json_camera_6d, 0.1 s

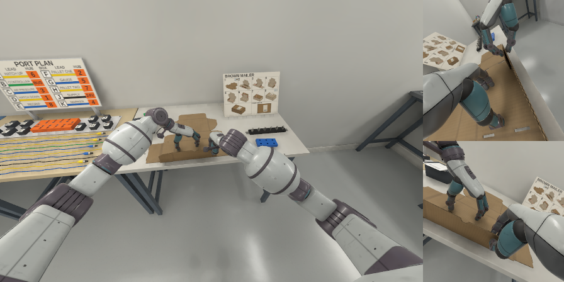R 7 52 761, -16 61 78, -14 -79 59, 7, tips 22 50 148, 29 74 151, 6 79 151. L -141 29 835, 1 70 71, -95 23 -22, 88, tips 21 -4 153, 30 -112 154, 6 -112 154. Base. Head -7 45. Camera 1483, 0 -71 -71
{"right": {"position": [0.007, 0.052, 0.761], "rotation": [-0.976, 0.016, -0.215, -0.144, -0.792, 0.593], "gripper": 0.007, "thumb": [0.022, 0.050, 0.148], "index": [0.029, 0.074, 0.151], "middle": [0.006, 0.079, 0.151]}, "left": {"position": [-0.141, 0.029, 0.835], "rotation": [0.319, 0.672, -0.668, -0.948, 0.232, -0.219], "gripper": 0.088, "thumb": [0.021, -0.004, 0.153], "index": [0.030, -0.112, 0.154], "middle": [0.006, -0.112, 0.154]}, "base": [0.000, 0.000, 0.000], "head": [-0.121, 0.786]}

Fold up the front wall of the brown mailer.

{"right": {"position": [0.003, 0.054, 0.760], "rotation": [-0.976, 0.016, -0.216, -0.144, -0.792, 0.594], "gripper": 0.000, "thumb": [0.024, 0.060, 0.144], "index": [0.030, 0.064, 0.149], "middle": [0.006, 0.073, 0.151]}, "left": {"position": [-0.143, 0.036, 0.841], "rotation": [0.315, 0.668, -0.674, -0.949, 0.226, -0.219], "gripper": 0.085, "thumb": [0.021, -0.005, 0.153], "index": [0.030, -0.111, 0.154], "middle": [0.007, -0.109, 0.155]}, "base": [0.000, 0.000, 0.000], "head": [-0.120, 0.786]}
